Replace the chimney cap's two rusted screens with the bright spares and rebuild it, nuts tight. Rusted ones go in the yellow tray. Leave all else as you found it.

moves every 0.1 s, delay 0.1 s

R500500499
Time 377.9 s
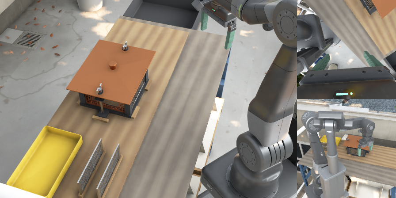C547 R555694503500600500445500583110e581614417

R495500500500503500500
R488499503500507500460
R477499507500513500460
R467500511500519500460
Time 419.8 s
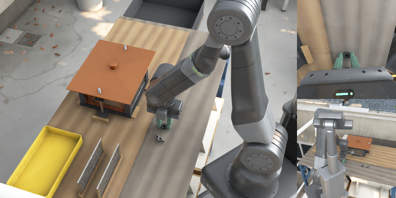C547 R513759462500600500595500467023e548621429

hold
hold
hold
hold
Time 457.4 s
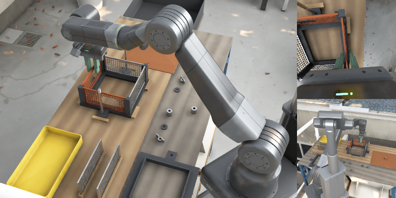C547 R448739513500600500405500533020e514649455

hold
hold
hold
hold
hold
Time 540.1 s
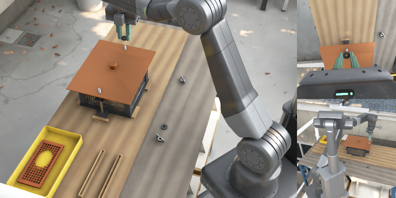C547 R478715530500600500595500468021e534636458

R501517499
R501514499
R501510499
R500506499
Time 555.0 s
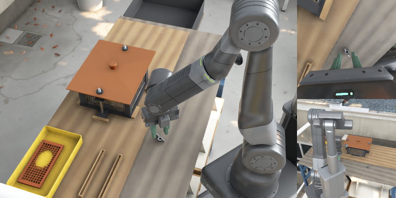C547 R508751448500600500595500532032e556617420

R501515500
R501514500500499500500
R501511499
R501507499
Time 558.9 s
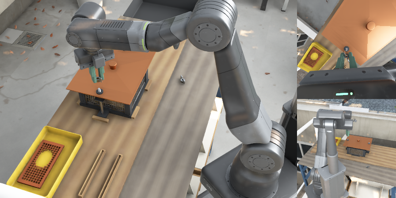C547 R459712474500600500588500547014e536625430

R501499499
hold
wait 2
R500505500
R500511501
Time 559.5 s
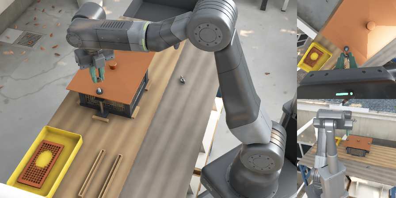C547 R459712473500600500588500547014e536625430

R500516501
R501517500
R501516499
R501514499
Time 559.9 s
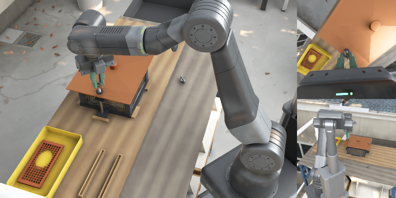C547 R459719474500600500588500547014e534627431

R501510499
R501506500
hold
R501501500
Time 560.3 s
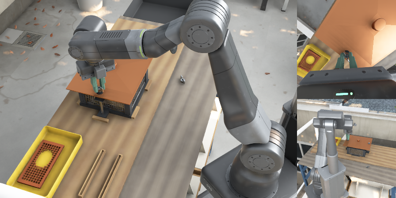C547 R459723474500600500588500547014e533627431

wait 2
R500501500500518500500
R501501500500536500500
R501501500500543500500
R501501500500541500524
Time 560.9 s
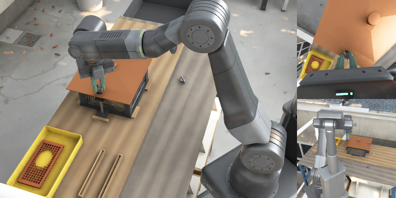C547 R459723474500600500597500523014e532628431

R501501500500526500500
R501501500500510500500
hold
hold
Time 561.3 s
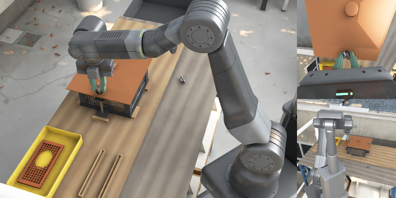C547 R459723474500600500599500484033e532628431

hold
R501498499
R502494499
R504491501500499500500
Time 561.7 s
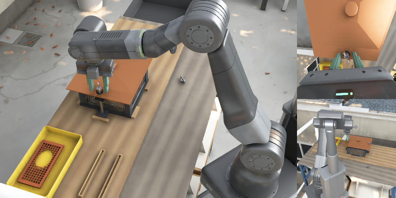C547 R459723474500600500599500484038e532628431

R508493510500495500500
R513498518500490500500
R519500516500488500500
R522499505501488500500
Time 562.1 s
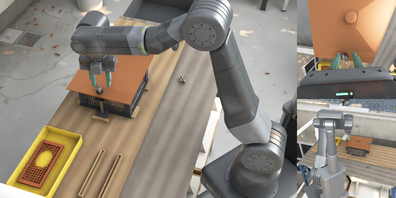C547 R462721478500600500600500492038e534627433

R521499492501487500500
R516499482500487500500
R506500477500488500500
R496500476500488500500
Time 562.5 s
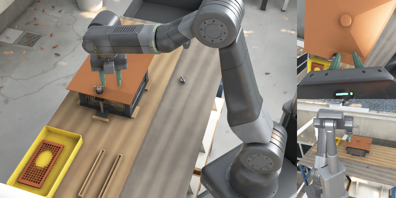C547 R469721476500600500599500511038e541624430

R487499483500487500500
R481500493500487500500
R478500506499487500500
R479500517499487500500
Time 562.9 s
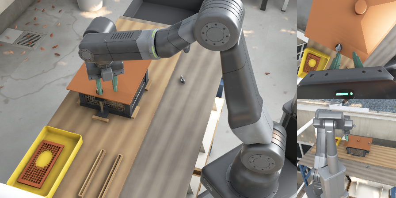C547 R465721470500600501596500529037e539624428

R487500525500488500500
R496499528500488501500
R508499523500488501500
R517499515501488500500
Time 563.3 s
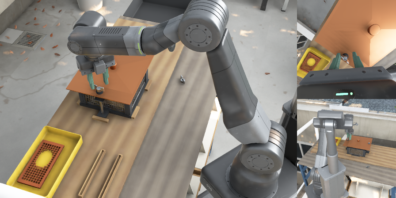C547 R459721479500600500589500547038e532628433

R522499503501487500500
R523499493500487500500
R518499483500488500500
R510500478500488500500
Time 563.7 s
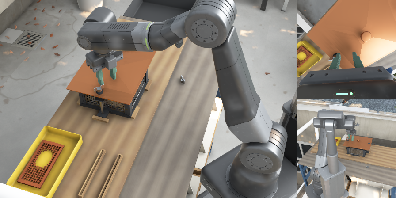C547 R466721482500600500578500562038e537626433

R498500478500487500500
R487500483500487500500
R478500493500488499500
R473500503500488500500
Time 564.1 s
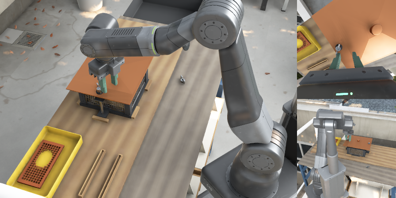C547 R466722474500600500565500576038e539624430

R475500514500487500500
R481499521500487501500
R494499523500488500500
R506499521500488500500
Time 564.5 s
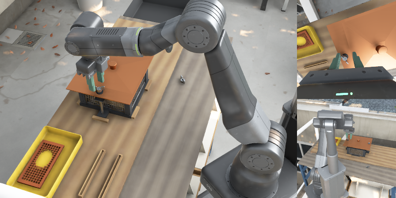C547 R456722478500600500549500587038e530630433

R517499513500488501500
R523499505500488501500
R524499494501488500500
R521500487501487499500
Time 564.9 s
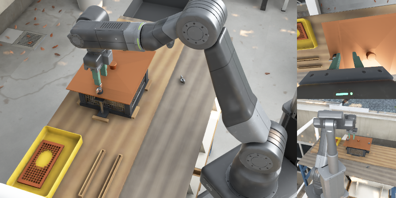C547 R461722484499600500533501595038e532629436

R511499480500487499500
R498500479500487500500
R485500482500487500500
R476500487500488500500
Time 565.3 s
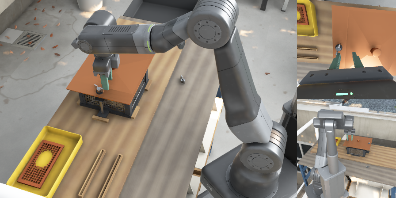C547 R465722478500600500514500599038e537626432

R472500497499488500500
R473500507499488500500
R482500516500488500500
R492499520500487501500
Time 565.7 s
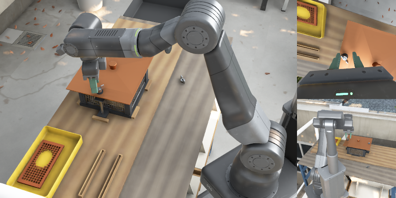C547 R454722476500600500495500600038e529630433

R506499519500487501500
R517499516501488501500
R524499508501488500500
R525499499500488500500
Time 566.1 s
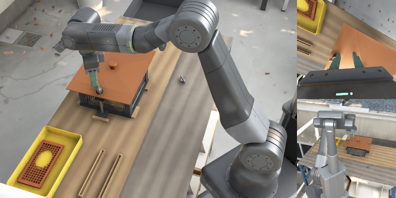C547 R454722484500600500476500597038e528631436

R519499488500487500500
R510499480500487500500
R497499476500487500500
R487499477500489500494
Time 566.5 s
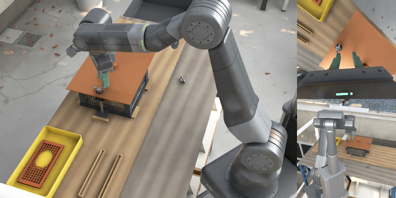C547 R462722480500600500459500591038e534627434

R484500485500493500500
R488501493
R498503498
R508506499
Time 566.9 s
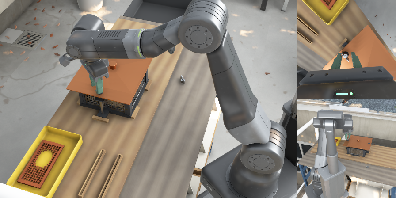C547 R457722474500600500448500586032e531628431

R508504499
R504501500500500500469
hold
hold
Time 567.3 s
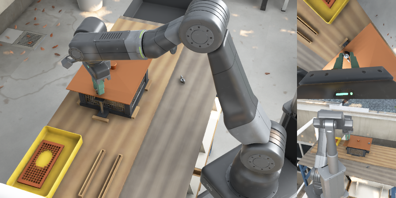C547 R458724474500600500449500586015e532628431

hold
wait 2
R501499500500523500500
R501499500500546500500
R501499500500555500500
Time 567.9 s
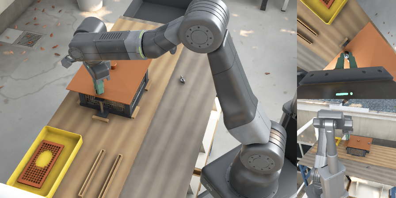C547 R458724474500600500460500592014e532628431

R501499500500556500500
R501499500500556500500
R501499500500555500500
R501499500500555500500
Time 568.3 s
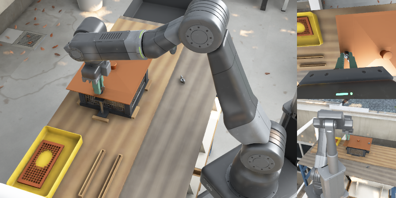C547 R458724474500600500540500591014e532628431

R501499499500555500500
R501499499500553500500
R501499499500550500500
R501499499500544500500
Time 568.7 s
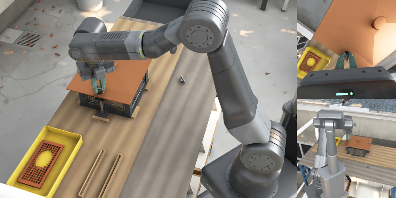C547 R459724474500600500594500534014e532628431

R501499499500536500500
R501499499500521500500
R500499499500508500500
hold
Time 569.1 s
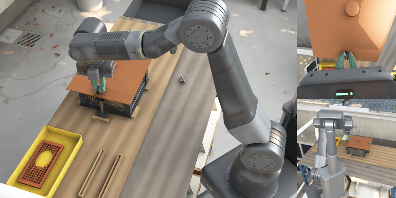C547 R459724474500600500599500484014e532628431

hold
R500499499500523500500
R500499499500543500500
R500499499500532500500
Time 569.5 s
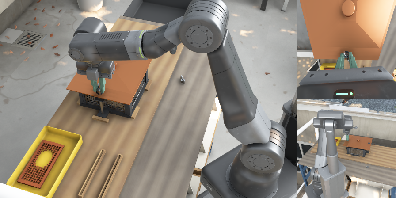C547 R459724474500600500595500470014e532628431

R500499499500512501500
hold
hold
R500499499500500500518
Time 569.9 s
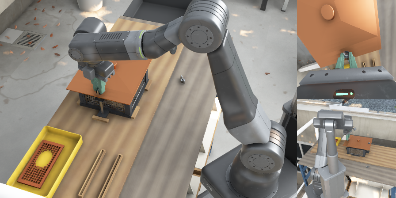C547 R459724474500600500583500444014e532628431

hold
hold
hold
hold
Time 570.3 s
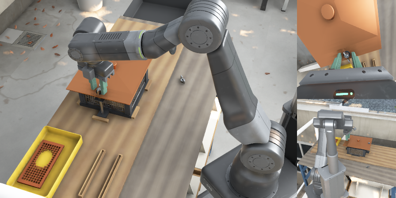C547 R458724474501600500583500444032e532628431

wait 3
R501490500
R503482500
R509479504500499501500
R518483510500497500500
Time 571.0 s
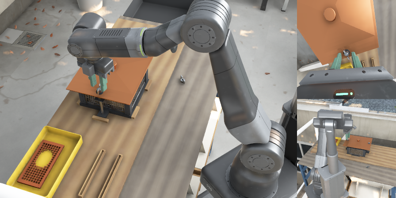C547 R459719474500600500583500444032e533627431

R530489518500495500500
R541494524500494500500
R547498527500493500500
R547501527500493500500
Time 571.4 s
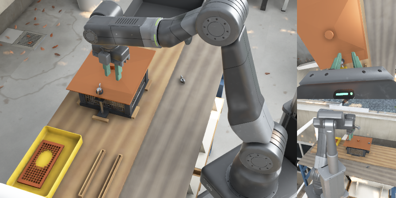C547 R473716483500600500587500451032e542623432

R547503527500492500500
R547504528500492500500
R547505528500492499500
R547507527501491499500
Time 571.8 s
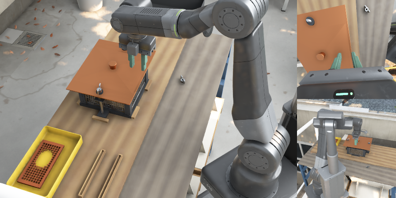C547 R493717495499600499592500462032e552620434

R546511526501491500500
R545513526500492500500
R544517526500492499500
R542522525501492499500
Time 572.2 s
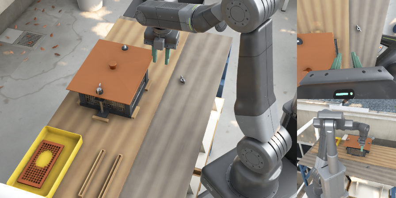C547 R513722507499600499597501474032e557620438

R539528523501492500500
R535533520500492500500
R527537515500493499500
R518539510501494499500
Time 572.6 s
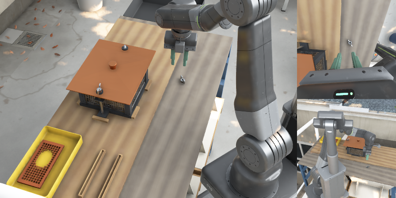C547 R529735517499600499599500486032e559622446

R510533505501496500500
R505524502501497500500
R502515499
R500510498500499500500
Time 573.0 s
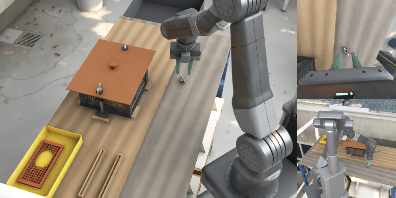C547 R533749519500600500600500492032e555626455

R499505499
hold
hold
hold
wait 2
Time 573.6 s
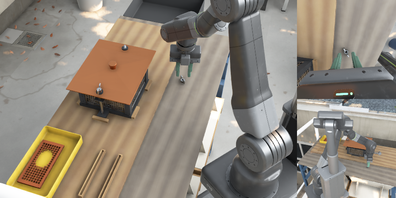C547 R533751519500600500600500492032e554627457

hold
R499499499
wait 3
R500506498500499500500
R499512498
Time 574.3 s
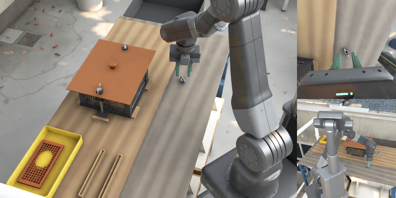C547 R533751519500600500600500492032e554627457

R499515499
R500514499501499500500
R501511499
R500507499500500500500
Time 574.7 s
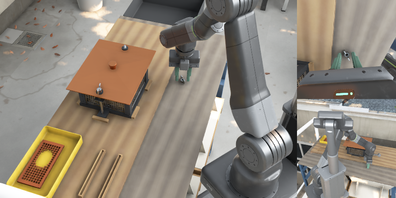C547 R532757519500600500600500494032e552629460

R500503499
hold
R500499499500500500468
R500499499
hold
